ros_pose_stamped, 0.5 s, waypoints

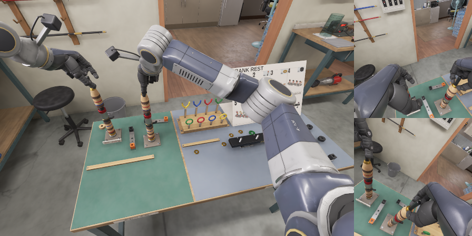R 618 3 301, 0 17 -99, 100 0 0, 4, tips 15 33 124, 16 60 125, 7 45 64, -10 43 57, -21 41 52. L 620 156 367, 0 -47 -88, -100 0 0, 26, tips 15 -18 125, 15 -75 126, 6 -43 74, -10 -40 66, -21 -39 60. Base. Head -12 45. Camera 114 -16 653, 69 -15 -71, -21 -98 0
right_pose: {position: {x: 0.6175, y: 0.0029, z: 0.3013}, orientation: {x: -0.705, y: -0.704, z: -0.061, w: 0.060}}
right_gripper: {position: 0.0043}
right_thumb: {thumb_x: 0.0151, thumb_y: 0.0332, thumb_z: 0.1244}
right_index: {index_x: 0.0156, index_y: 0.0597, index_z: 0.1254}
right_middle: {middle_x: 0.0066, middle_y: 0.0453, middle_z: 0.0636}
right_ring: {ring_x: -0.0099, ring_y: 0.0429, ring_z: 0.0565}
right_little: {little_x: -0.0214, little_y: 0.0410, little_z: 0.0516}
left_pose: {position: {x: 0.6198, y: 0.1556, z: 0.3670}, orientation: {x: 0.685, y: -0.687, z: 0.172, w: 0.171}}
left_gripper: {position: 0.0263}
left_thumb: {thumb_x: 0.0152, thumb_y: -0.0181, thumb_z: 0.1246}
left_index: {index_x: 0.0153, index_y: -0.0754, index_z: 0.1260}
left_middle: {middle_x: 0.0059, middle_y: -0.0434, middle_z: 0.0742}
left_ring: {ring_x: -0.0100, ring_y: -0.0399, ring_z: 0.0661}
left_little: {little_x: -0.0210, little_y: -0.0392, little_z: 0.0597}
base: {forward: 0.0000, left: 0.0000, turn_left: 0.000}
head: {pan: -0.208, tilt: 0.787}

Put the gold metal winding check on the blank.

right_pose: {position: {x: 0.6179, y: -0.0459, z: 0.3123}, orientation: {x: -0.705, y: -0.704, z: -0.061, w: 0.060}}
right_gripper: {position: 0.0143}
right_thumb: {thumb_x: 0.0149, thumb_y: 0.0235, thumb_z: 0.1246}
right_index: {index_x: 0.0152, index_y: 0.0695, index_z: 0.1255}
right_middle: {middle_x: 0.0066, middle_y: 0.0448, middle_z: 0.0666}
right_ring: {ring_x: -0.0099, ring_y: 0.0424, ring_z: 0.0580}
right_little: {little_x: -0.0214, little_y: 0.0400, little_z: 0.0536}
left_pose: {position: {x: 0.6202, y: 0.1557, z: 0.3668}, orientation: {x: 0.685, y: -0.687, z: 0.171, w: 0.171}}
left_gripper: {position: 0.0266}
left_thumb: {thumb_x: 0.0149, thumb_y: -0.0178, thumb_z: 0.1246}
left_index: {index_x: 0.0152, index_y: -0.0751, index_z: 0.1260}
left_middle: {middle_x: 0.0058, middle_y: -0.0437, middle_z: 0.0738}
left_ring: {ring_x: -0.0101, ring_y: -0.0399, ring_z: 0.0651}
left_little: {little_x: -0.0214, little_y: -0.0388, little_z: 0.0592}
